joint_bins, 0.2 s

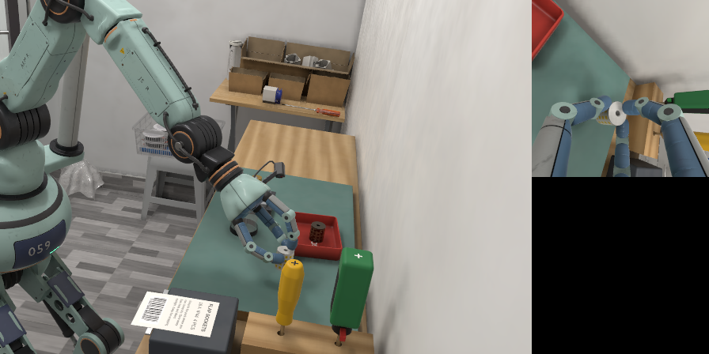R joints -1 18 102 1 -8 58, 670 12 107, 82 2 -57, 31 -85 43, 21, tips 0 -22 146, 10 6 142, -18 14 146. Torso joints 159. Base. Camera 980 -694 606, -42 80 -43, 85 51 12

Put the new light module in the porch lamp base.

118 113 146 125 126 128 12 128 128 128 128 128 128 127 127 127 128 128 128 128
